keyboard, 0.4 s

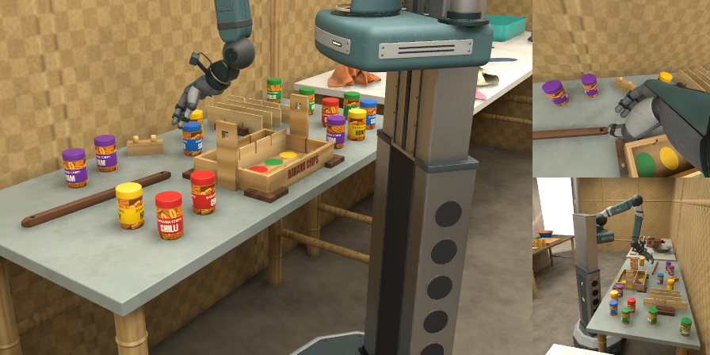R -216 424 1432, -47 83 -30, -37 12 92, 25, tips 15 27 124, 21 67 125, 4 67 125. Base. Camera 572, 0 37 93, 100 1 0

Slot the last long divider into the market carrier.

> d38 r1 w86 e13 j1 x1
